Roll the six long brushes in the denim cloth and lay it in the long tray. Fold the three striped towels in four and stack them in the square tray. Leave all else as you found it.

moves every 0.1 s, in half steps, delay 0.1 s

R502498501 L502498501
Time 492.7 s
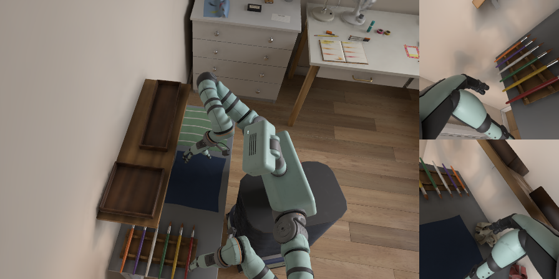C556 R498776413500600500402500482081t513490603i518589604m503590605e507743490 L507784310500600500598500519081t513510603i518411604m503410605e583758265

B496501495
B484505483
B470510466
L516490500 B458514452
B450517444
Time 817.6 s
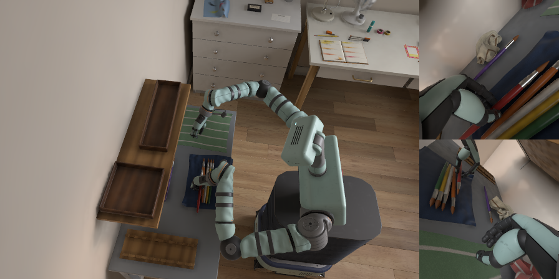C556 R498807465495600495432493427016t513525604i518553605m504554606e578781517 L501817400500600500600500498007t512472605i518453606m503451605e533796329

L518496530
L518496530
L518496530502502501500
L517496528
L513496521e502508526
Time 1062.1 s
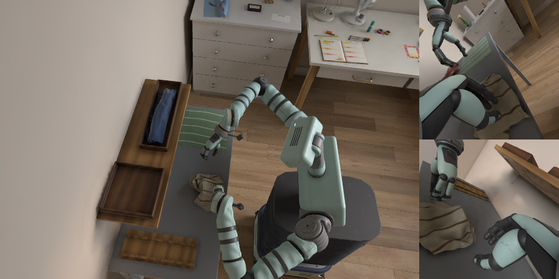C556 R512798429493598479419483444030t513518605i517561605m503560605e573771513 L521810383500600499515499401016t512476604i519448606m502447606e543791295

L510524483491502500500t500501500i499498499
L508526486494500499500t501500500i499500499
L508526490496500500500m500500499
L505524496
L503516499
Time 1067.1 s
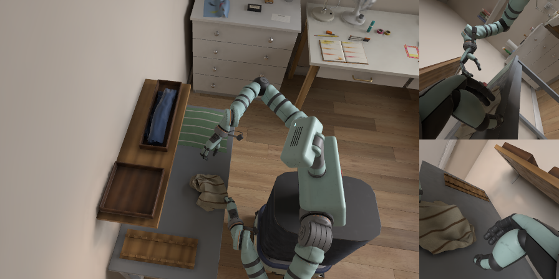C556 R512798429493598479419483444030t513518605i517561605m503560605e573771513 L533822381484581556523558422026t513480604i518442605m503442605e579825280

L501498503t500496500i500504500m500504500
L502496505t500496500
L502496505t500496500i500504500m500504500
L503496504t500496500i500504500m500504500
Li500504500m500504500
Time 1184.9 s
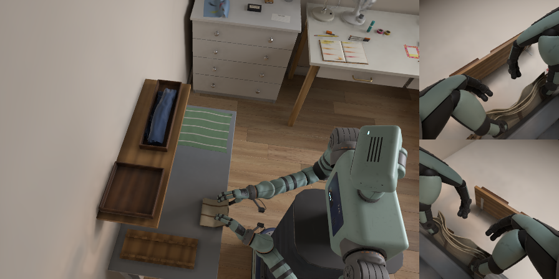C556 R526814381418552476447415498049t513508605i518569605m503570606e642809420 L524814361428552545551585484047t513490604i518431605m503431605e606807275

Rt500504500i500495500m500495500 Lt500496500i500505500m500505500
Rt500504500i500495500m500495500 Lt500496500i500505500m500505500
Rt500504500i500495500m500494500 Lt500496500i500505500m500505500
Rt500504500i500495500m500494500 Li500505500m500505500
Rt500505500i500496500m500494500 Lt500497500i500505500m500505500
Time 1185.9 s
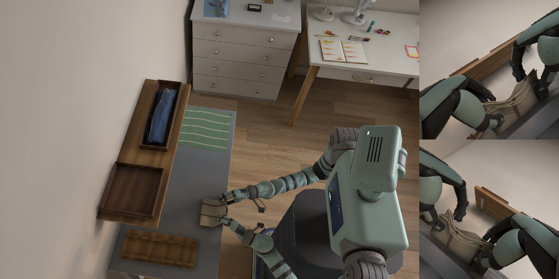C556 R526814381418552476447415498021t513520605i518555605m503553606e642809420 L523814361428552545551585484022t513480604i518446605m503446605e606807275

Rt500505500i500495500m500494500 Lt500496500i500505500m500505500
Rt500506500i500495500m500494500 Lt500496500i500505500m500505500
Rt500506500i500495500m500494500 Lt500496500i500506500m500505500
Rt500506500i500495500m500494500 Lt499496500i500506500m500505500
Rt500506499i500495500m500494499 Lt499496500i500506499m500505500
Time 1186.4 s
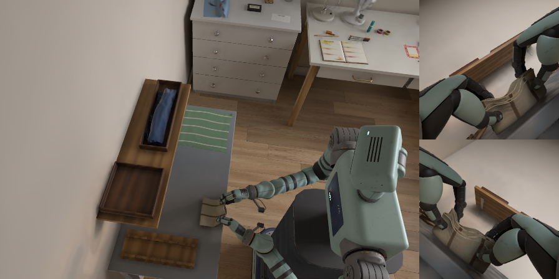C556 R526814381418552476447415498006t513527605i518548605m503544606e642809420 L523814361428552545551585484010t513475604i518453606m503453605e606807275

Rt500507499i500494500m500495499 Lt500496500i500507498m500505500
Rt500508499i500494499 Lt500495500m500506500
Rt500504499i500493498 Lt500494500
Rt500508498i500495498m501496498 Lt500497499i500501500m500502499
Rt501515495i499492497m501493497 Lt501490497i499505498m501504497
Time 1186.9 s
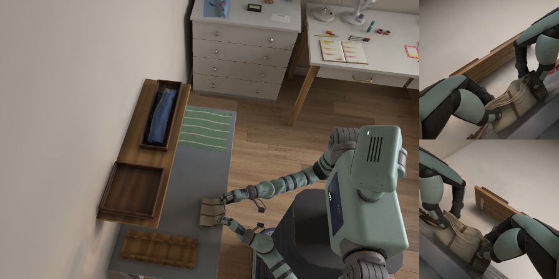C556 R526814381418552476447415498002t513528606i518544606m503542607e642809420 L523814361428552545551585484002t513473605i518458605m503459607e606807275

Rt502521493i498489496m501491496 Lt501483494i498510496m501507496
Rt502523492i498487495m501491495 Lt502479493i498513495m501508496
Rt502522492
hold
Rt502523492
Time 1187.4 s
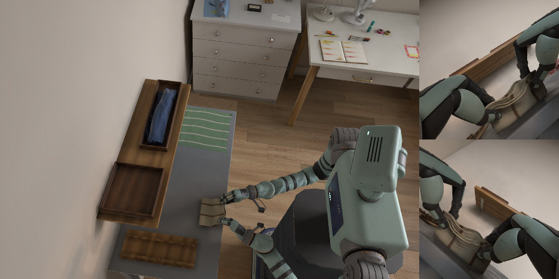C556 R526814381418552476447415498001t512528606i516542605m503540607e642809420 L523814361428552545551585484001t512473605i518460605m503459606e606807275

Re497498510 Lt502478492m501509496
hold
R503498499e495498513
Re494498515 L504498500
R503496499
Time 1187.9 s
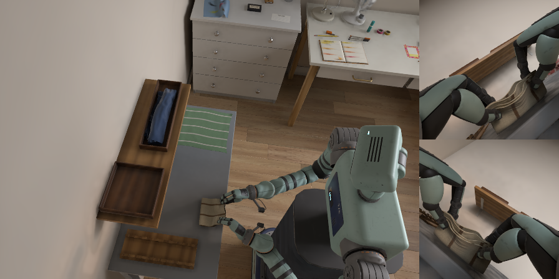C556 R526814381418552476447415498001t512528606i515542605m503541607e642809422 L523814361428552545551585484000t512473605i518461605m502460606e606807275

R503496499
L503496499
hold
R504496500
L503498499
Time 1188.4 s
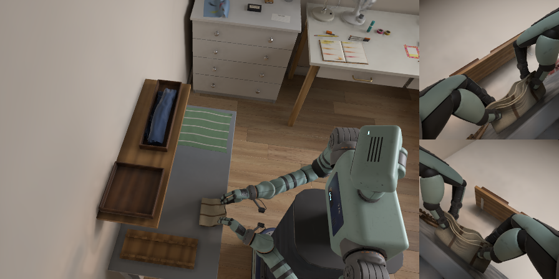C556 R527814381418552476447415498001t512528606i515542605m503541607e641809423 L524814361428552545551585484000t512473605i518461605m502460606e606807274

hold
hold
R503498499
hold
hold
hold
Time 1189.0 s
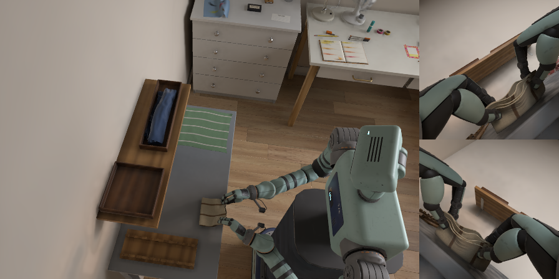C556 R527814381418552476447415498001t512528606i515542605m503541607e642809423 L524814361428552545551585484000t512473605i518461605m502460606e606807274

hold
L503496499
hold
hold
L502498501
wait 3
R497484501e495502502 L498484499
R493468501501500498500e486500508 L494470499
R486452501499500497500e466494536 L488454498499500497500
R480438503500500496500 L479436497497500496500
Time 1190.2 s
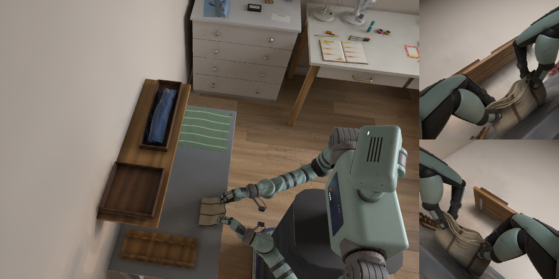C556 R526810381418553476446416498001t512528606i515542605m503541607e640809424 L523810361428552545551584484000t512473605i518461605m502460606e606807274

R477428501500500496500 L474426497497500496500
R476422498500500496500 L475422495498500495500
R475420495499500493500 L474420493e439476487
R474422493 L474420493500500496500e436470487
R475422491500500496500 L474420493498500495500i498511495e438468493
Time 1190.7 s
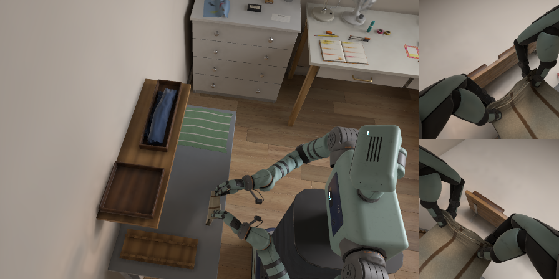C556 R519790381421557476442418498000t512528606i515542605m503541607e623804438 L516791360430556544555582482000t512473605i518461605m502460606e594802272

R475420491501500494500 L474420493498500495500e440468497
R474420493501500494500 L475420491498500495500e441466499
R474420493498500495500 L474420493498500495500e443462500
R474420493498500495500 L474422493498500495500e443460503
R475420491500500496500 L475420491e445458504
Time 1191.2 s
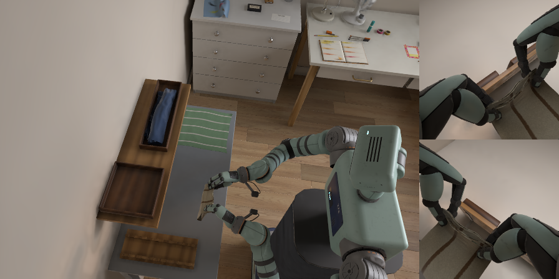C556 R511770379424561476438422498000t512528606i515542605m503541607e603796440 L508770358433561543559578481000t512473605i516460604m502460606e577793271

R475420491500500496500e430460491 L476420489499500497500
R476418489e433456488 L478418490497500496500
R478418490501500498500 L480418491499500497500
R481418489 L482418488
R483418489 L483418486501500498500
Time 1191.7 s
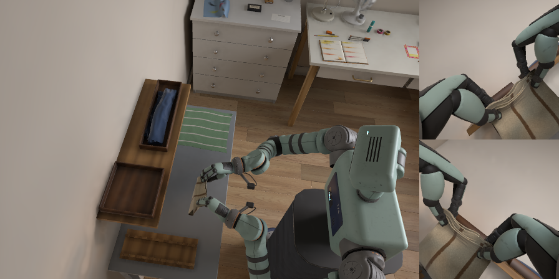C556 R504748376427564477435424497000t512528606i515542605m503541607e585786437 L501748355435563543562576480000t512473605i516460604m502460606e563781272

R483418489498500499500 L482418488
R483418489e448446478 L483418489498500499500
R483420489501500498500e452440480 L483420489
R483418489e454440477 L482420488
R483418489e459440475 L484418487501498498500
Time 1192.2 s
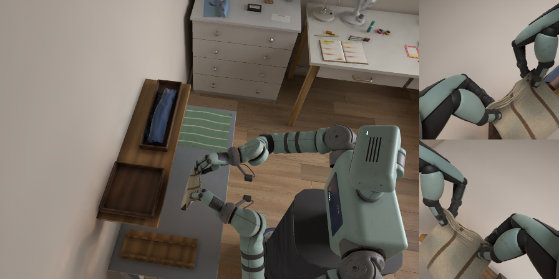C556 R498727373428565476434425497000t512528606i515542605m503541606e570772430 L495727352436564542563575479000t512473605i516460604m502461606e553767274

R485424490e465442476 L486422488
R487430490500500500500e470444479 L487428490500500500500
R490444492e479454484 L490444492
R494460494500500500500 L494462494500500500500
R498478499 L497478496
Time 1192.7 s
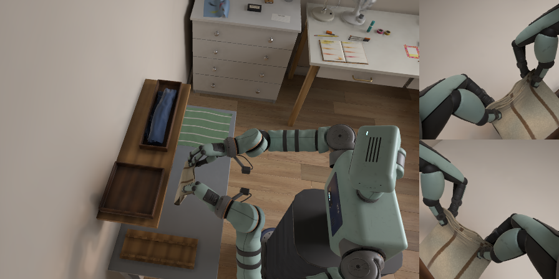C556 R494709370428566476433426497000t512528606i515542605m503541606e561757424 L491710349437565542564575480000t512473605i516460604m502461606e547752276

R502492501
L503496502
hold
hold
hold
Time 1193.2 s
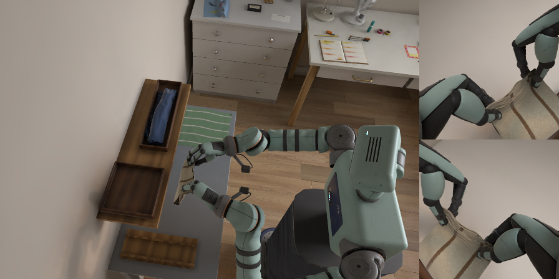C556 R494708370428566476433426497000t512528606i515542605m503541606e560755423 L491708349437565542564574480000t512473605i516460604m502461606e546750276

hold
L504498500
R503498502
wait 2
R504496500
B504500500
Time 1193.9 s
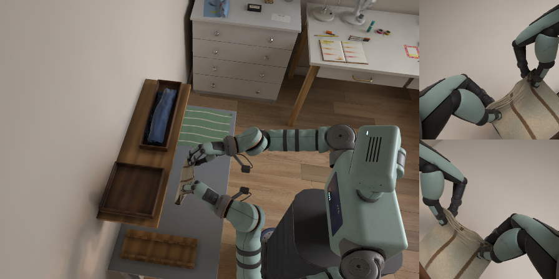C556 R494708370428566476433426497000t512528606i515542605m503541606e561755423 L491708349437565542564574480000t512473605i516460604m502461606e546750276

B514500500
L499498502498500499500 B528499500
B540499501
B546499501
B544500500
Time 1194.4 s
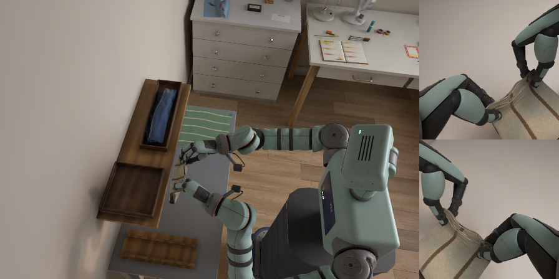C556 R485708371428565476434425497000t512528606i515542605m503541606e550755425 L482708350437565542564574480000t512473605i516460604m502461606e535750278

B537500500
R521486496499500502500 B524500500
R524486497 B510499500
hold
hold
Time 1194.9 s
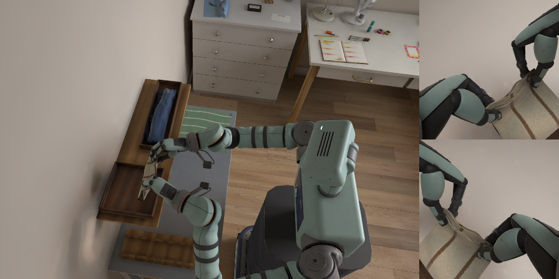C556 R465709373429566476433426497000t512528606i515542605m503541606e533755426 L463709352438566542564574480000t512473605i516460604m502461606e519750279

hold
hold
hold
hold
hold
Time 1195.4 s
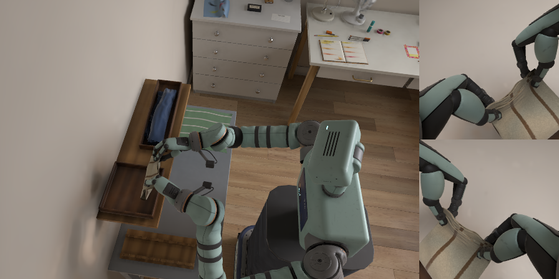C556 R466709374429566476433426497000t512528606i515542605m503541606e534755427 L464709353437566542564574479000t512473605i516460604m502461606e519750280

R509494500 L509494500
hold
hold
hold
hold
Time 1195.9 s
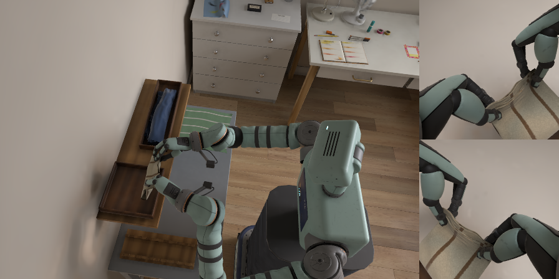C556 R467708373428565476433426497000t512528606i515542605m503541606e534755427 L464708353437566542564574479000t512473605i516460604m502461606e519750280

hold
hold
R502496501 L502496501
R492502502 L492502502
R482506504 L482506504
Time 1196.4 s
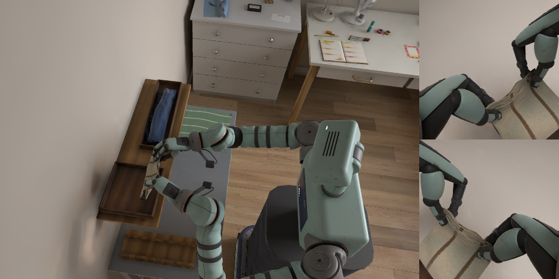C556 R467708373428566476433426497000t512528606i515542605m503541606e533755427 L464708353437566542564574479000t512473605i516460604m502461606e519750280

R474510506 L475510504
R471512507 L469512506
R469512506 L469512506
R469512506 L469512506
R469512506 L469512506
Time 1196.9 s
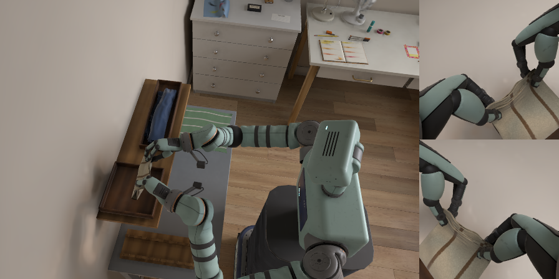C556 R459712375428566476433426497000t512528606i515542605m503541606e534755428 L456712354437566542564574479000t512473605i516460604m502461606e519751281

R469512506 L469512506
R468512508 L468512505
R468512508 L469512506
R469512506 L469512506
R471512507 L469512506501500503500
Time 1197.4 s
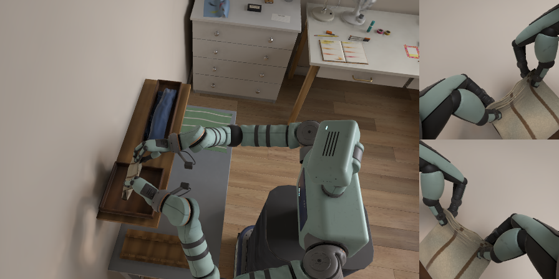C556 R449716376428566476433426497000t512528606i515542605m503541606e534754428 L447716356437566542564574479000t512473605i516460604m502461606e519751283

R471514507 L469512506
R469514506 L470514504
R470514504 L470516504
R470516504 L470516504
R470516504 L470516504
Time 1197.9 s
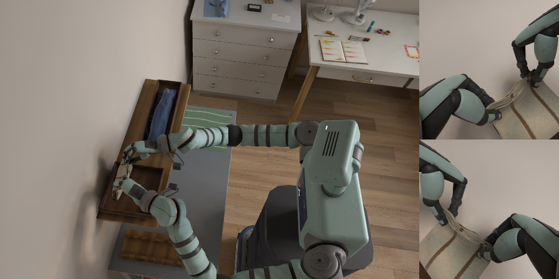C556 R440721378428566476433426497000t512528606i515542605m503541606e533753428 L437721357437565542563575480000t512473605i516460604m502461606e518751286

R472514505 L470514504
R477518505 L476518503
R485522503 L485522503
R503524499 L503522499498500499500
R522520498501502498500e507518508 L523520496499500497500
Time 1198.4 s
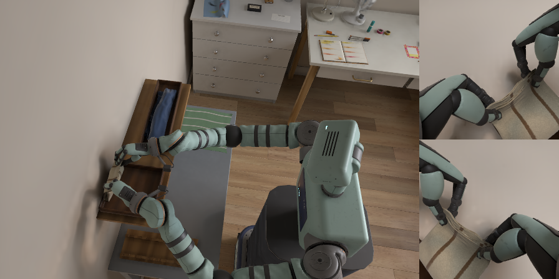C556 R432727379428566476433426497000t512528606i515542605m503541606e533753426 L429727358437565542563575480000t512473605i516460604m502461606e518751289

R534514496500502496500 L534514496500500496500
R539510496500500496500 L539510496498500495500
R537512495499500493500 L537512495496500491500
R534516496500500488500 L534516496497500489500
R531518497501500487500 L530520496497500489500
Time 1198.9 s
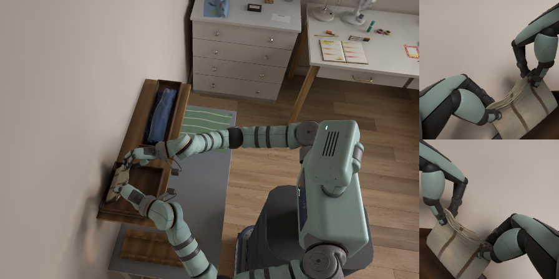C556 R440732378431568477430428498000t512528606i515542605m503541606e535759428 L437732357440569541567571478000t512473605i516460604m502461606e520757286

R530520496502500488500 L530520496495500488500
R527524497501500487500 L527522497495500488500
R525526496501500487500 L527524497495500488500e504504489
R524526497501498487500 L524526497495500488500
R523526499501500487500 L523526496496500486500
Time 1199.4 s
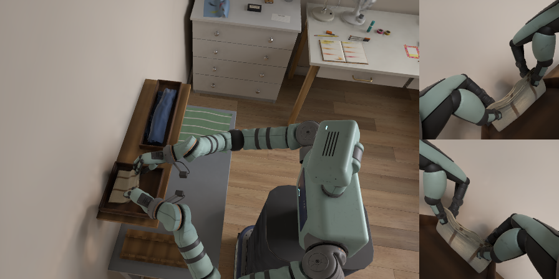C556 R447739377440576477422437497000t512528606i515542605m503541606e537763429 L444739356448576538574563476000t512473605i516461604m502461606e522760283

R520522497500500488500 L519524499496500486500
R515518497500500491500 L516518500496500491500
R509510500501500494500 L512508500
L505500498
hold
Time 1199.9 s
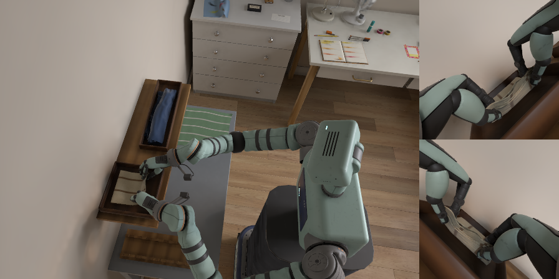C556 R452746376447582477417445497000t512528606i515542605m503541606e539766428 L449746355455582535579555475000t512473605i516461604m502461606e523762281

R504496500
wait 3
L502496501
hold
hold
Lm502507496
R502496501t502516494i502495497m501498497 Lt502485495i501504498m502501498
Rt501502498i502508501m500510500 Lt501497498i502489502m501490499
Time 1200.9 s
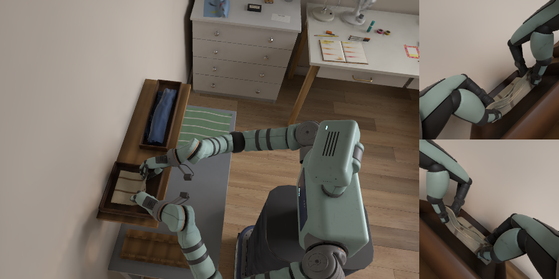C556 R452746376447582477416445497000t512528606i515542605m503541606e539766428 L449746355455582536580555474000t512473605i516461604m502461606e523762282

Rt501493499i502516501m500516499 L503494499t501506499i501483501m501484500
Rt500490499i500516499m500515499 Lt500507499i500481501m501485500
Rt500490500i500512499m500512499 L502496501t500509500i500483499m501487500
Rt500495500i500505499m500505500 Lt500504500i500493499m501494499
Ri500501500
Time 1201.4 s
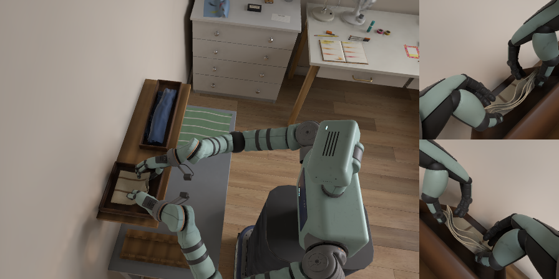C556 R452746376447582477416445497025t513521604i518559605m503558605e538766428 L448745355455582535580555474025t512480604i518441606m504443605e523761282

hold
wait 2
R503494499
R504494500 L504494500
R506494501 L507494499
R509494500 L509494500
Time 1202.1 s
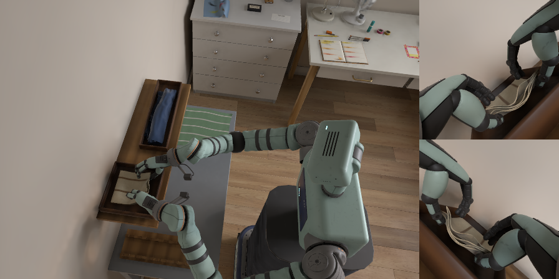C556 R452745376447582477416445497027t513519605i518559605m503559605e538766428 L449745355455582535579555474026t513480604i518441605m504441605e523761282

R512494500 L512494500
R513492498 L513492498
R515490497 L514490499
R515488497 L517488498
R517484498 L517484498
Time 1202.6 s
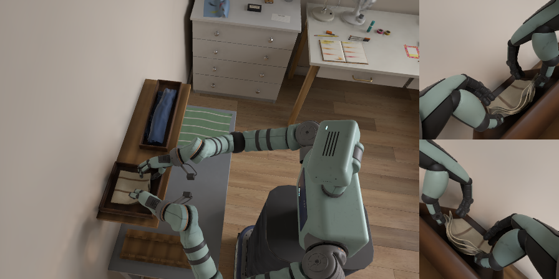C556 R455744376447582477416445497027t513520605i518559605m503559605e539766428 L451744355455582536579555474026t513480604i518441605m504441605e523762281

R519478499 L517480498
R520474497 L520474497
R523470496 L523470496
R527468497e495488502 L527466497
R531466497 L531466497
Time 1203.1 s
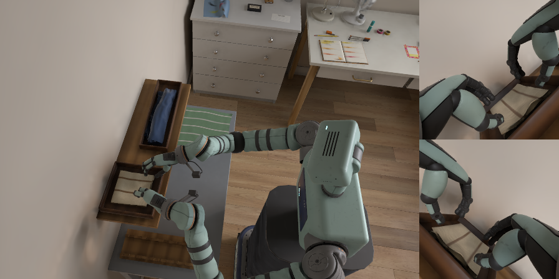C556 R459738375447582477416445497027t513520605i518559605m503559605e538765427 L456738354455582536579555475026t513480604i518441605m504441605e522760280

R536464497 L536464497
R540464495 L539466496
R538470494 L539470496
R534478496 L534478496
R522486498 L523488496
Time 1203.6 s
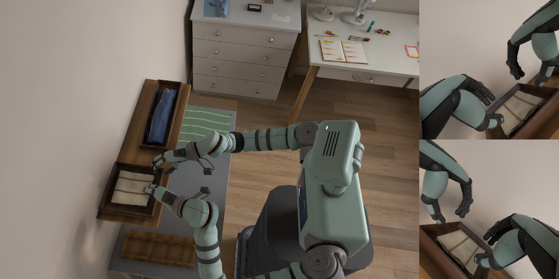C556 R469730374447582477416445497027t513520605i518559605m503559605e537763426 L466730353455582536579555475026t513480604i518441605m504441605e521757279

L509494500
hold
R502498501
hold
hold
B500496500
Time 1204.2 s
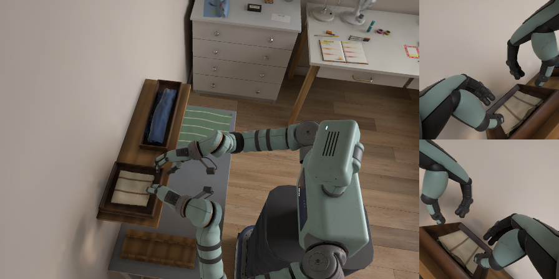C556 R470729374447582477416445497027t513520605i518559605m503559605e537763426 L467729353455582536580555474026t513480604i518441605m504441605e521756279

B500486500
B499472500
B499458500
B499448500
B499443501
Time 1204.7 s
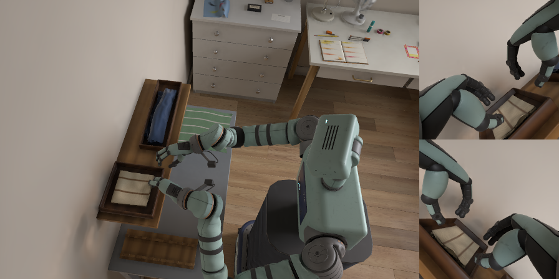C556 R472729383447582478416445496027t513520605i518559605m503559605e538763437 L468729362455582536580555475026t513480604i518441605m504441605e523756291

B499443501
B499448500
B499457500
B499470500
B499484500
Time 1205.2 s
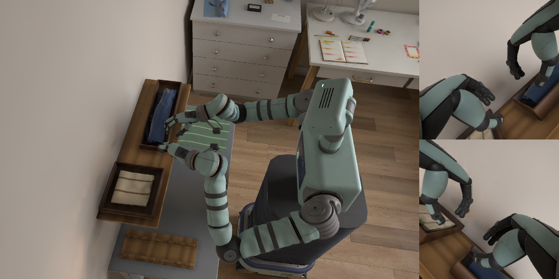C556 R476729415447582477416445497027t513520605i518559605m503559605e542763465 L473729394455582535580555474026t513480604i518441605m504441605e527756318

hold
hold
hold
hold
hold
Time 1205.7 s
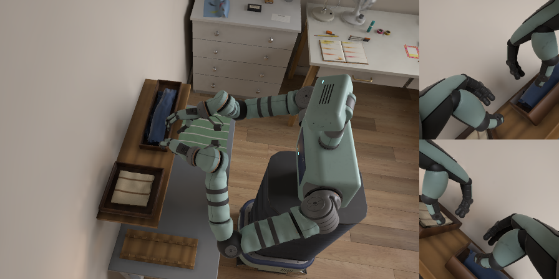C556 R476729416447582477416445496027t513520605i518559605m503559605e542763469 L473729395455582536580555475026t513480604i518441605m504441605e528756322

hold
hold
hold
R504498497 L504498497t500501500i500499500m500499500
R514502503500502500500t500497500i500503500m500503500 L511500497500502500500t500502500i500498500m500498500
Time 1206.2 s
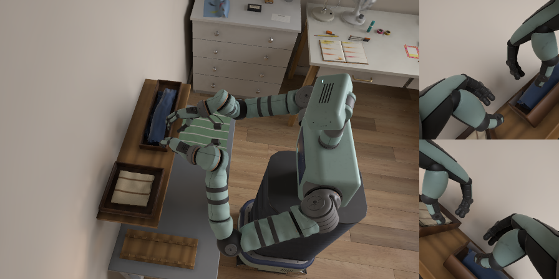C556 R476729417447582477416445497027t513520605i518559605m503559605e543763469 L473729396455582535580555475026t513480604i518441605m504441605e528756322

R527506508503504499500 L523504496499504497500
R543514513503506499500 L536510493499508497500i500499500
R557520518504508497500 L549514490499510497500
R569528520505508498500 L555520487498512495500
R574534523508510498500 L558528486499514493500
